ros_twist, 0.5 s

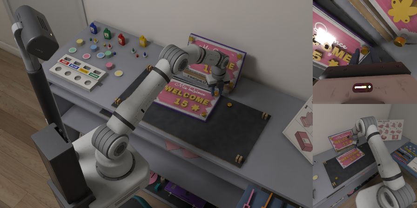R 727 66 52, 0 0 -100, 90 -44 0, 32. Base. Camera -318 -828 1487, 40 54 -74, 77 -63 -5

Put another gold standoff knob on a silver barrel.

twist: {linear: {x: 0.006, y: -0.036, z: 0.051}, angular: {x: 0.00, y: 0.00, z: 0.73}}
gripper: {position: 0.036}
cmd_vel: {linear: {x: 0.000, y: 0.000}, angular: {z: 0.000}}
